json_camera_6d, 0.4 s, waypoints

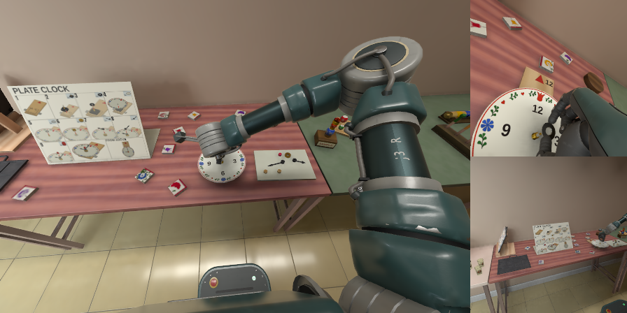R -50 -1 597, -1 62 78, 18 -77 61, 10, tips 17 29 107, 18 64 108, 6 44 65, -10 42 58, -22 42 52. Base. Head -5 52. Camera 542, 0 -62 -79
{"arm": {"position": [-0.050, -0.001, 0.597], "rotation": [-0.984, -0.145, 0.106, 0.180, -0.771, 0.611], "gripper": 0.010, "thumb": [0.017, 0.029, 0.107], "index": [0.018, 0.064, 0.108], "middle": [0.006, 0.044, 0.065], "ring": [-0.010, 0.042, 0.058], "little": [-0.022, 0.042, 0.052]}, "base": [0.000, 0.000, 0.000], "head": [-0.082, 0.902]}

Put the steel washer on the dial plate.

{"arm": {"position": [-0.051, 0.020, 0.624], "rotation": [-0.983, -0.147, 0.106, 0.181, -0.771, 0.611], "gripper": 0.000, "thumb": [0.017, 0.031, 0.105], "index": [0.018, 0.059, 0.106], "middle": [0.006, 0.044, 0.065], "ring": [-0.010, 0.041, 0.059], "little": [-0.021, 0.041, 0.053]}, "base": [0.000, 0.000, 0.000], "head": [-0.082, 0.902]}
